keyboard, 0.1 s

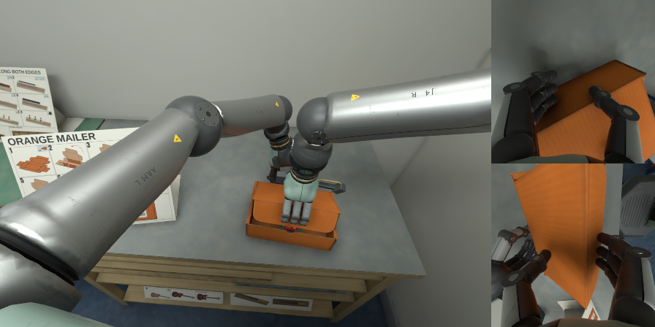R 131 543 360, 3 99 13, -19 13 -97, 72, tips 0 -45 145, 23 45 147, 0 45 147, -23 45 147. L 148 629 490, 29 91 -30, 79 -40 -46, 50, tips 0 34 145, 23 -33 147, 0 -33 147, -23 -33 146. Base. Camera 685, 0 73 68, 100 0 0

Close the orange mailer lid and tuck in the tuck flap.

R> f3 w6 k1 x2
